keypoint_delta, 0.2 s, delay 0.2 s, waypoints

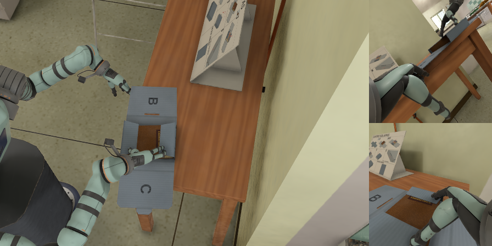R -119 1361 617, 6 74 67, 100 -6 -2, 81, tips 12 -16 100, 17 92 103, 4 96 102. L -219 1446 878, 33 89 -32, -82 44 37, 61, tips 13 11 103, 13 -89 104, 5 -36 63. Base. Camera 2205, 0 89 47, 100 -1 0

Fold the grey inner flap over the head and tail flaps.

R501508500499500499499501498t493505500i500502499m492493501 L503447487504498498497502501t500500500i500500500m500500500 B500500500
